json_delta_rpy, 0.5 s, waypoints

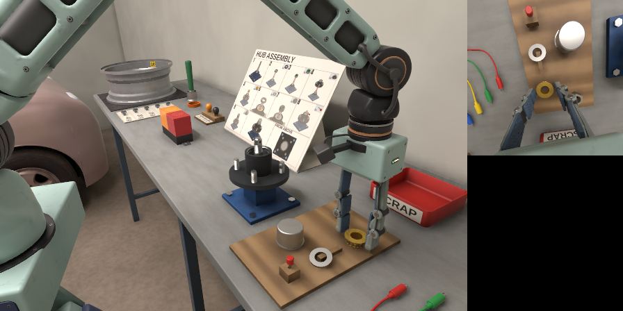R 591 -4 38, 0 0 -100, -39 92 0, 48. Camera 301 -425 415, 16 89 -42, 98 -20 -6

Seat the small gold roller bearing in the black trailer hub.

{"arm": {"position": {"x": 0.1, "y": 0.0, "z": 14.0}, "grip": 0.26}}
